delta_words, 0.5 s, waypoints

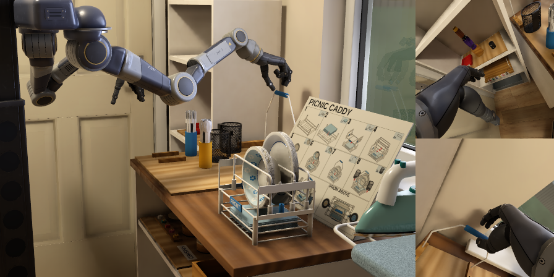R 248 277 2004, 31 94 12, 89 -33 33, 31, tips 15 24 125, 23 69 125, 6 70 126, -10 40 66, -21 39 59. L -296 353 2124, 0 100 0, -83 0 -55, 96, tips 15 12 123, 21 -106 124, 4 -106 125, -13 -107 122, -28 -104 102. Base. Camera 530, 0 23 97, 100 0 0

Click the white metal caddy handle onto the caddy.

R right 7 down 26 away 1 tipaway 0 close 1t500500500r500500499l500500500 L right 0 tipaway 0
